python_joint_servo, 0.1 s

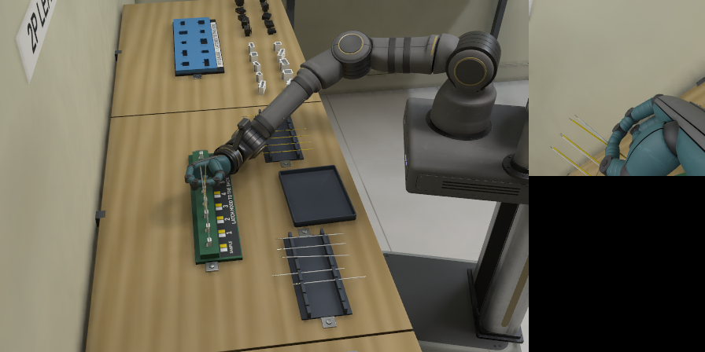R joints 14 92 61 65 66 38 -52, 577 362 901, -29 95 14, 95 30 -3, 0, tips 16 34 91, 17 42 92, 5 37 54. Torso joints 502. Base. Camera 323 1222 1647, 12 -77 -63, -99 -16 0
arm.servo_j([0.240, 1.600, 1.061, 1.128, 1.153, 0.671, -0.909])
arm.gripper.move(0.000)
arm.move_thumb(0.016, 0.034, 0.091)
arm.move_index(0.017, 0.042, 0.092)
arm.move_middle(0.005, 0.037, 0.054)
torso.move(0.502)
base.move(0.000, 0.000, 0.000)

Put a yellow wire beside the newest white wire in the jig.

arm.servo_j([0.239, 1.604, 1.058, 1.125, 1.151, 0.671, -0.909])
arm.move_thumb(0.015, 0.038, 0.089)
arm.move_index(0.017, 0.038, 0.090)
arm.move_middle(0.005, 0.037, 0.057)
